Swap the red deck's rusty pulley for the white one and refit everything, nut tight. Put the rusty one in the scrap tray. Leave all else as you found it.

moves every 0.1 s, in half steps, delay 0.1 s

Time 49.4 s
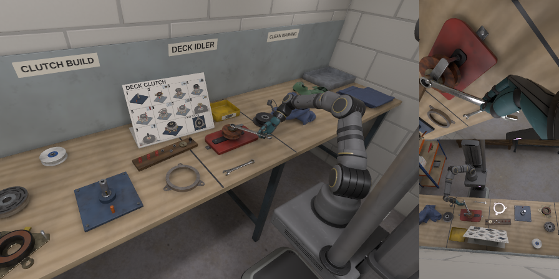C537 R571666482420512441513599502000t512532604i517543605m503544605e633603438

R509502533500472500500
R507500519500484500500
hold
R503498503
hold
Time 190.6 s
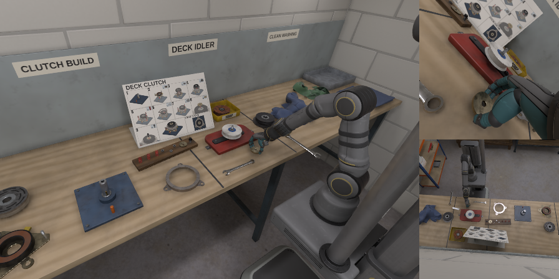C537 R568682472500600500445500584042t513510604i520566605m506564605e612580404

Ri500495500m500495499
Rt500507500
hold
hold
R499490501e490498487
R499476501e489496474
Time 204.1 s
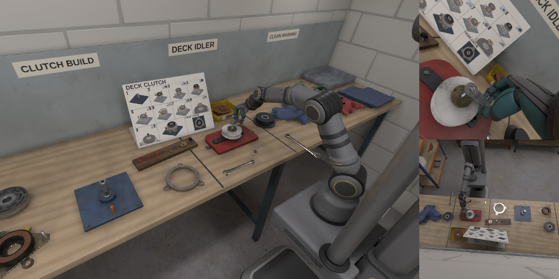C537 R548661501500600500445500584015t513525604i519553605m505553605e596589413

R503510500500496500500
R503512500t499506498i500497499m500496498
R501514501500496500500
R501514501
R501514501
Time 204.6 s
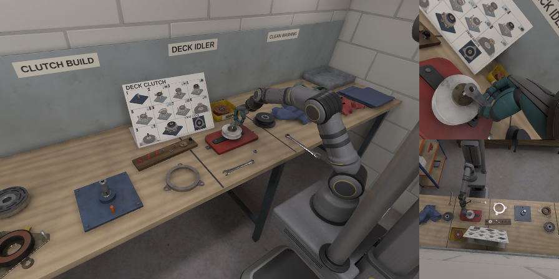C537 R548663501500600500444500583015t513525604i520553605m505552605e596589413

R500514500
R500514500
R501514501
R503514500
R503512500t501507499i500498500
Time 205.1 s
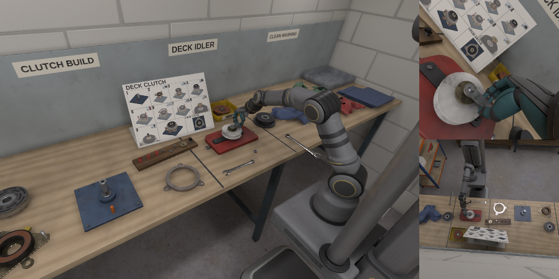C537 R548666501500600500443500582015t512525604i520553605m505552605e595590414

hold
hold
hold
hold
Rt500504499i500499499m500498499
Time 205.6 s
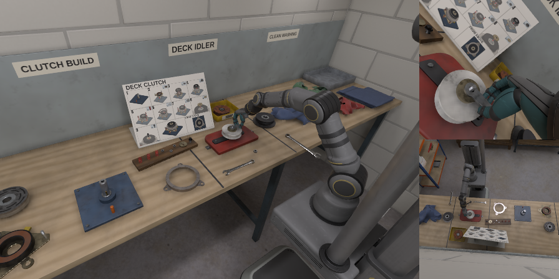C537 R548668500500600500443500582015t513525605i520553605m505552605e595590415

Rt499500500i500499500m500499500
Rt500499500i500501500m500501500
Rt500498500i500502500m500502500
Rt500498500i500503500m500503500
Rt500497500i500503500m500503500
Rt500492500i500508500m500508500
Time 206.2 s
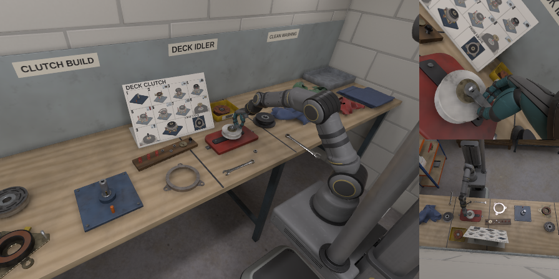C537 R548668501500600500443500582020t513522605i520556605m505555605e595590415

Rt500493500
hold
hold
Rm500501500
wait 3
R501478501
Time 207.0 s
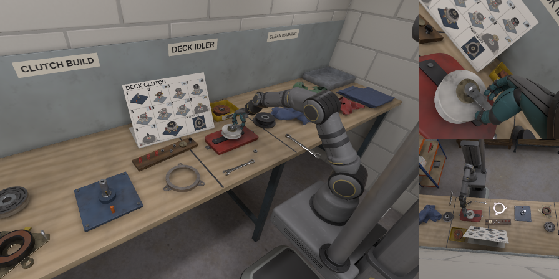C537 R548668500500600500443500582035t513515605i520563605m505563605e595590415

R501456501
R500442500
R501444501
R500462500
hold
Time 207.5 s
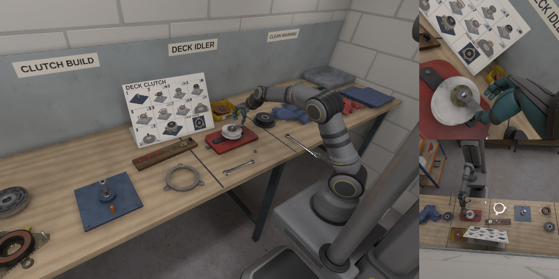C537 R548659501500600500443500582035t513515605i520563605m505563605e596589413

hold
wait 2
Ri500501501
Rt500494501i499508502m499493497
Rt500485501i496517501m499481483
Rt500478499i494521498m500475467
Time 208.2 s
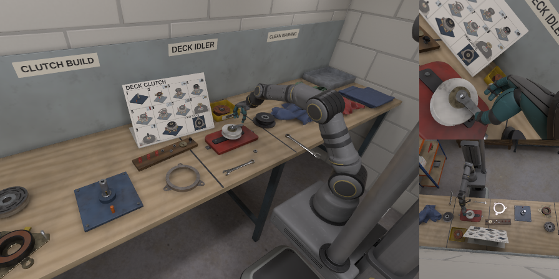C537 R548658500500600500443500582037t513514605i520566606m505561604e597588412

Rt500480497i495517496m500483463
Ri496510497m501494476
hold
Rm500500497
Rm500499498
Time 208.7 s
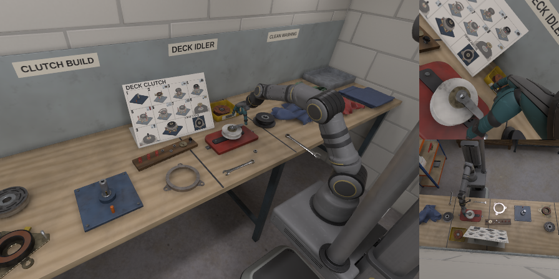C537 R548658500500600500443500582061t513489603i513589604m505537563e597588412

hold
Rt500504501i500496501
R512498489500498500500t500510500i500489498
R526498469500496500500t500514495i500484490
R546498441500494500500t500514489i500485487
R564500419500492500500t500511488i500490490
R572504408500490500500t501511491i501490495
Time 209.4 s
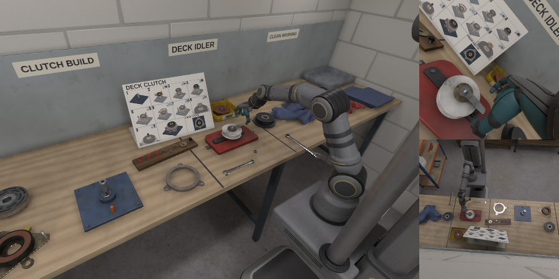C537 R551657496500600500442500581037t513504599i513572596m505536562e600585410

R574512406499490499500t501511496i501491499
R565524418499490499500t500503500i500498500
R553536432499492499500t500507498i501491497m500500498
R540550450499494499500t500500499i500498500m500501500
R530560462499496499500t500502499
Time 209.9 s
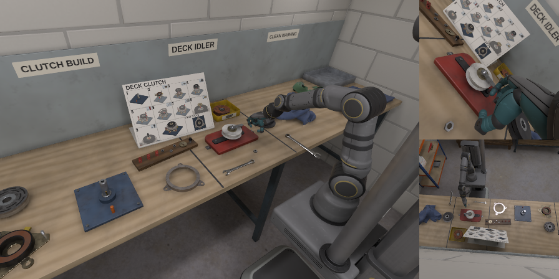C537 R565661479500600501436499577020t514516591i514561591m505536562e616578398

R522570476i500501501m500500501
R513578485500498500500t500508498i501492497m500500499
R510578493t500501500i500501500m500499500
R506568497
R504548499m500500501
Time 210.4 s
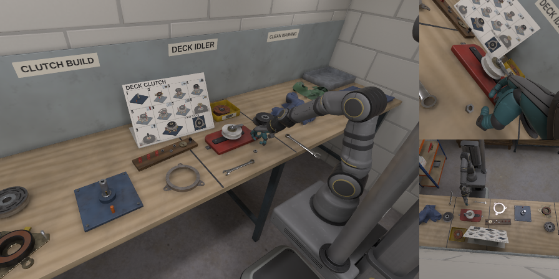C537 R569673473500600500435500576013t514521590i515555590m505537562e615578400

R501526501
hold
hold
hold
hold
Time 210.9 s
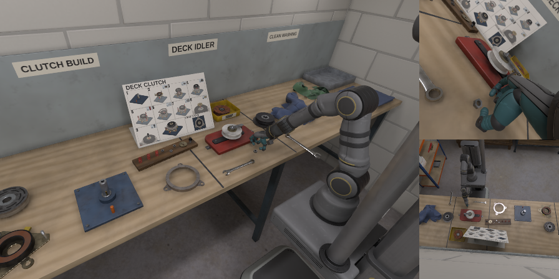C537 R570681473500600501435500576017t514519590i514560591m505537562e613580404

R496514499497500500500
R492528494
R490536496
R493534496
hold
R500510500
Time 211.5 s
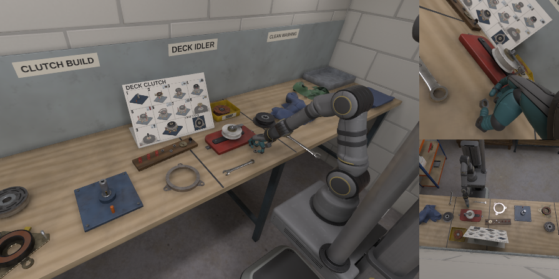C537 R568686472500600499435501576017t514519590i514560591m505537562e612581408

hold
hold
hold
Rt500503500i500497500
Rt501505500i501495500
hold
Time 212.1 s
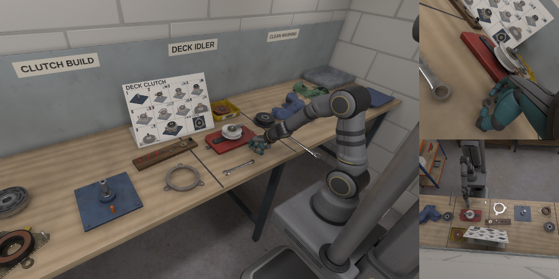C537 R568687472500600499435501576016t514519590i514560591m505537562e611581408

Ri501495500
Rt500502500i500495500
Ri500495500
Rt500502500i500495500
Rt500499500i500499500
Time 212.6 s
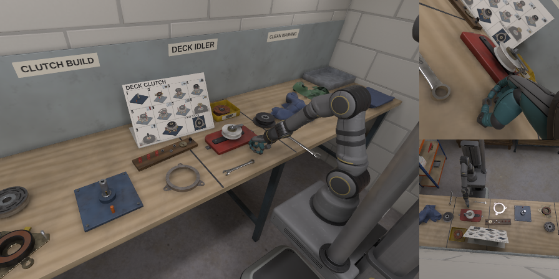C537 R568687472500600499435501576008t514524590i515552592m505537562e611581408

Rt500501499i500498499m500500499
Rt501503498i501497498m500500497
hold
Rt501504499i501496499m500500497
Rt500503499m500500497
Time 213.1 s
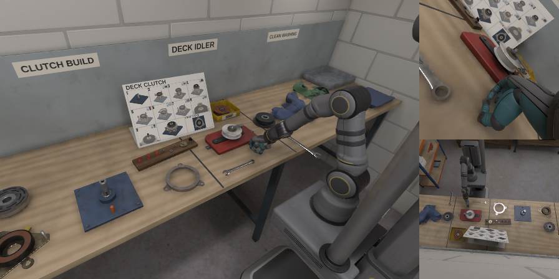C537 R568687472500600499435501576006t515525590i515551591m505537560e611581408

hold
Ri500496498m500500497
hold
hold
R500494500m500501498
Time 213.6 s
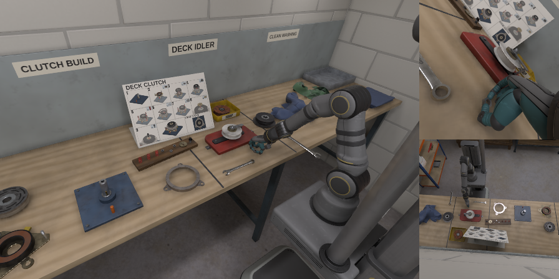C537 R568687472500600499435501576006t515525590i515551592m505537556e611581408

R500484500
R499468501
R500450503501500501500
R500424503
R500402503
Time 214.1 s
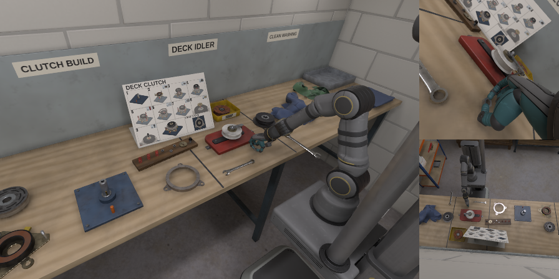C537 R568684472500600499435501576007t515525590i515551592m505538554e613580406

R493392507500504500500
R486394517499510499500
R470412532499518499500
R453434546499526499500
R431460561499536499500
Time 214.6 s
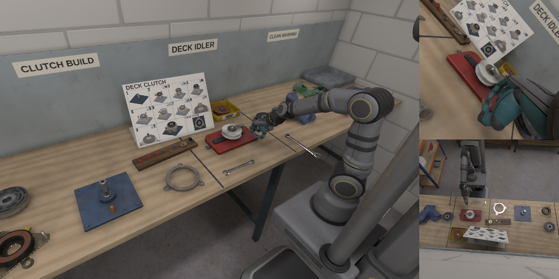C537 R565663474499600500437500578006t515525590i515551592m505538554e618577397

R415480571500542500500e402526531
R405492578500546500500
R404500579503546500500
R415506571503542500500
R431514558503534500500
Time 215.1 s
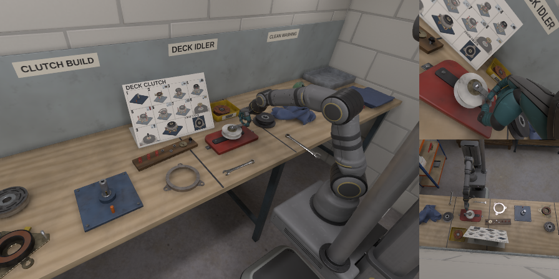C537 R549657488500600499462501592006t515525590i515551592m505538554e600583403

R456526537501522501500
R477534519
R491530508
hold
R501506501
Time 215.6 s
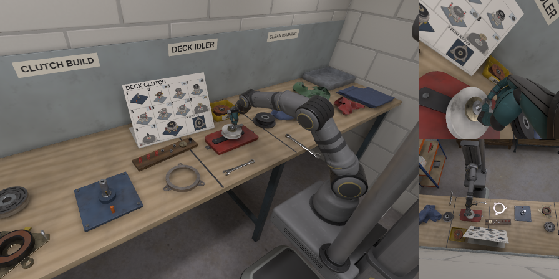C537 R539662495500600500476500597006t515525590i515551592m505538554e587592407

hold
R501500501500502500500
hold
hold
hold
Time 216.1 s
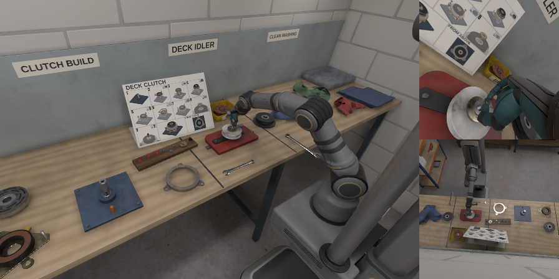C537 R539663496500600500477500597006t515525590i515551592m505538554e587592407

R504506499
R506516497
R504522499
R503522500
R501516501
hold
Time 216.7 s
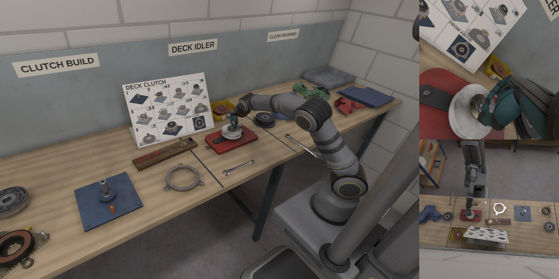C537 R540666495500600500477500597006t515525590i515551592m505538554e586593407

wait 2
Rt500502499i501497498
Rt500501500i500499500
Rt500499500i500501500
Rt500498500
Rt500498500i500502500
R501500501t500497500i500503500
Rt499496500i499504500
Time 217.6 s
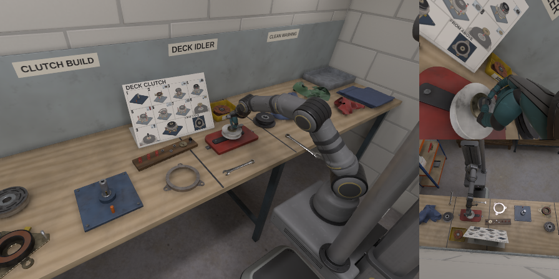C537 R540667495500600500477500597009t515523590i515552591m505538554e586593407

hold
Rt499499500i499504500m500499504
Rt500501500m500500505
Rm500500505
Rm500500505
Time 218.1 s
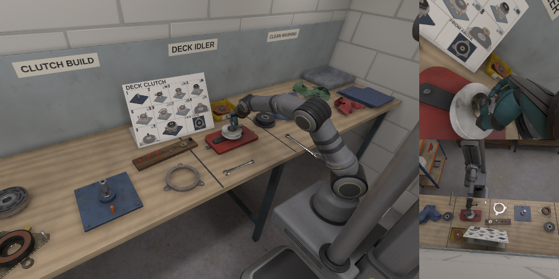C537 R540667495500600500477500597015t514520590i514557592m505537557e586593407

hold
hold
R515500505
R530502505500498500500
R535504494
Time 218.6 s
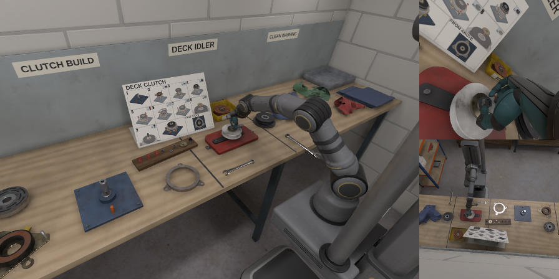C537 R540667495500600500477500597014t514521590i514558592m505537562e586593407

R530502479
R516502476
hold
hold
R501500501
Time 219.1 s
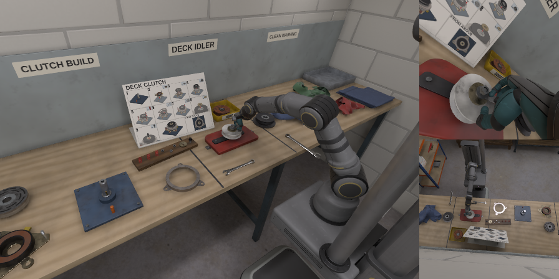C537 R545668493500600500476500597014t514521590i514558592m505537562e589590405

hold
hold
R494500531
R488500554
R484500552
R483500525
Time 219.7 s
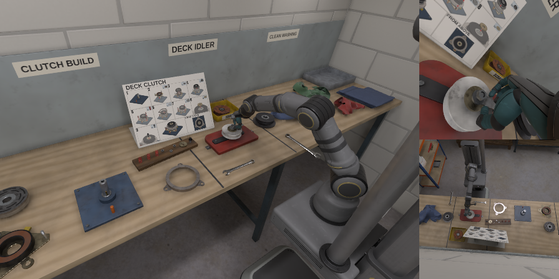C537 R544668497500600500477500597014t514521590i514558592m505537562e588591408

R484498498
R483498486
R480500486
R475500488
R470500495
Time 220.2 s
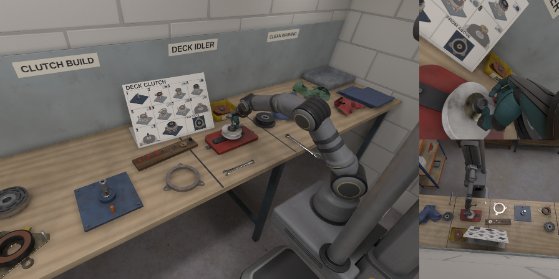C537 R541668498500600500477500597014t512521590i514558592m505537562e586594409

R469500502t504500500
R470500509t505501500
R477500508t504503499
R495500480t502503499
R508498451
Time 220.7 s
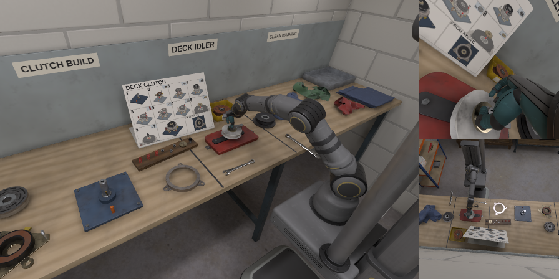C537 R536668498500600500476500597015t515520591i514558592m505537562e584596410

R516498454t499500500
R517500475
R518500502t498499500
R520500514
R524500516
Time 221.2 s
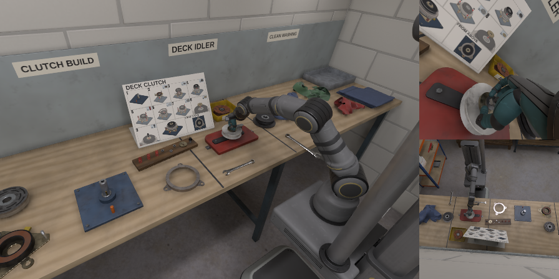C537 R538668492500600500476500597014t515521591i514558592m505537562e586592405

R528500515
R530500505i500499500
R527500499
R524498493
R520498500
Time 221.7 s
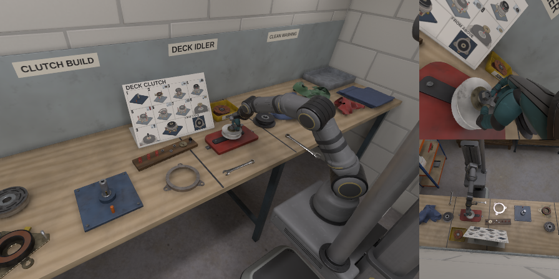C537 R543668493500600500476500597014t514521590i514558592m505537562e588591406

R508498526
R495500552
R488502548
R485502525
R484500498
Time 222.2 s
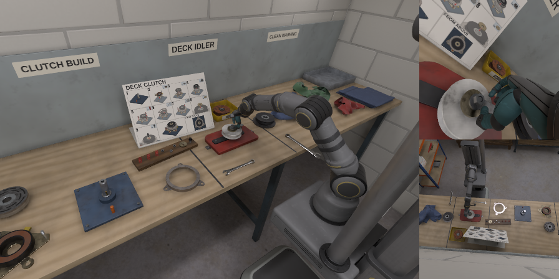C537 R543668499500600500477500597014t514521590i514558592m505537562e588593410

R482498487
R480498486
R475500488
R472500494t503500500
R469500502
